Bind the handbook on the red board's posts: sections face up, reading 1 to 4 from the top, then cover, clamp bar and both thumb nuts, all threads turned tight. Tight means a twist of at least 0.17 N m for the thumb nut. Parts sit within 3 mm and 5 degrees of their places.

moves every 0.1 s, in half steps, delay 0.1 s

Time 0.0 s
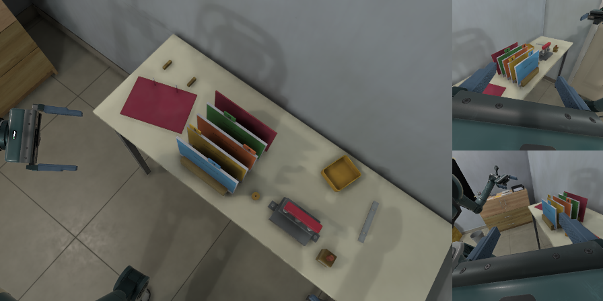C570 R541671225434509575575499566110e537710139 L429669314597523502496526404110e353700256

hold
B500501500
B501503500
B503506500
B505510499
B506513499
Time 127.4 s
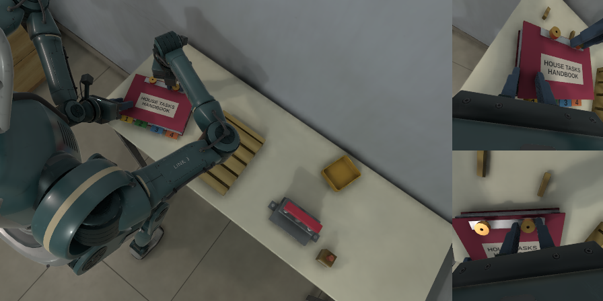C570 R471730385500600500600500500030e506675318 L433732371545571554588474460030e383665407

R500500500500388500500
R500500500500390500500
R500500500500388500500
R500500500500388500500
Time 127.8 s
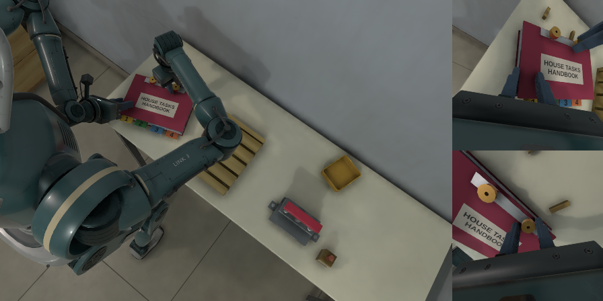C570 R471730385500600500569500572030e507671319 L433732371545571554588474460030e383665407

R501500501501388499500
R500500500500388500500
R500500500500388500500
R500500503500390500500
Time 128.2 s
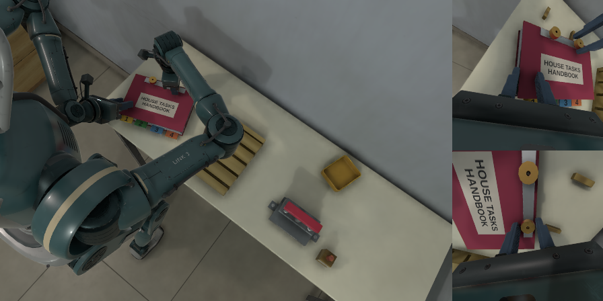C570 R471730385500600500495500600030e507668319 L433732371545571554588474460030e383665407

R500500500500388500500
R500500500500388500500
R500500500500388500500
R501502501500388500500
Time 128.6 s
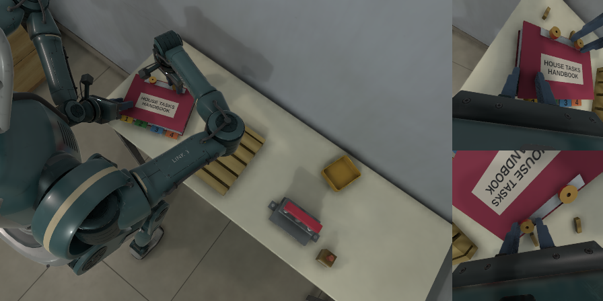C570 R471730385500600500424500565030e508665320 L433732371545571554588474460030e383665407

R500500503501388499500
R500500500501396499500
R500500500500434500500
R501500501500474500500
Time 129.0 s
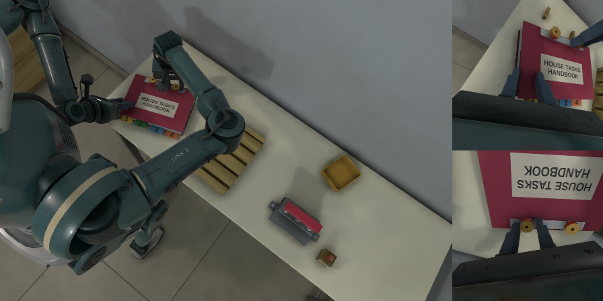C570 R471730385500600500400500492030e508663320 L433732371545571554588474460030e383665407

hold
hold
R500502500499546501490
R500502500499590501500
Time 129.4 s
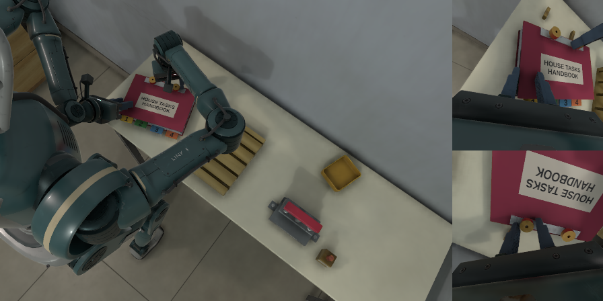C570 R471730385500600500402500480030e508663320 L433732371545571554588474460030e383665407

R499502499499612501500
R497502500500612500500
R497502500499612501500
R496502499500612503494e498522493
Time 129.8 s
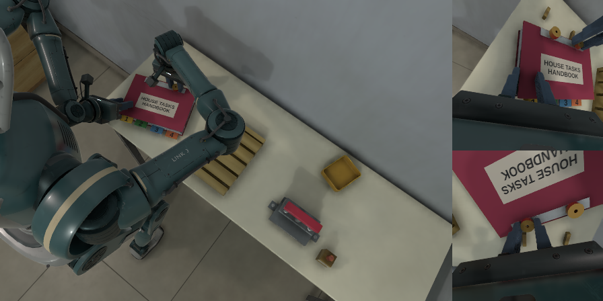C570 R472730385501600500413500550024e508664320 L433732371545571554588474460030e383665407

R496502499500612503500
R496502499500612503500
R497502500500612503500
R497502500500612503500
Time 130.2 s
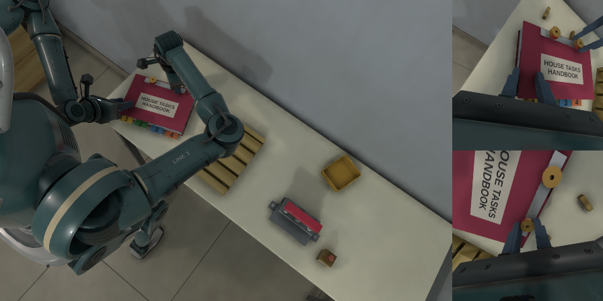C570 R472730385501600500476500597024e507668319 L433732371545571554588474460030e383665407

R496502502500612500500
R496502502500612500500
R496502502500612503500
R496502502501612501500
